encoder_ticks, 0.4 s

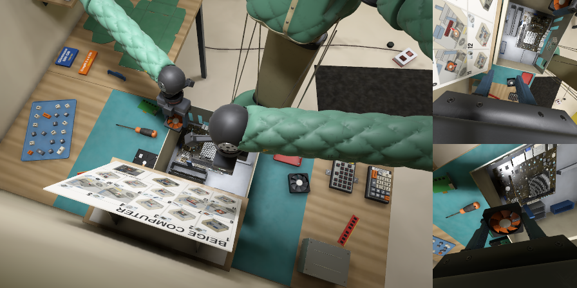R joints 81 44 -103 123 63 -73 -107, 635 -106 216, 19 6 -98, -19 98 2, 69. L joints 112 46 -111 113 102 -80 -7, 714 186 461, 0 0 -100, -94 -34 0, 46. Torso joints 915. Base. Camera 901 297 1138, -28 -23 -93, -60 80 -1
2969,2550,879,3449,2761,1215,833,69,3326,2575,787,3335,3211,1138,1968,46,915,0,0,2048

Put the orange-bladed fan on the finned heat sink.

2933,2423,849,3410,2692,1220,850,59,3327,2575,788,3335,3212,1137,1968,46,913,0,0,2048
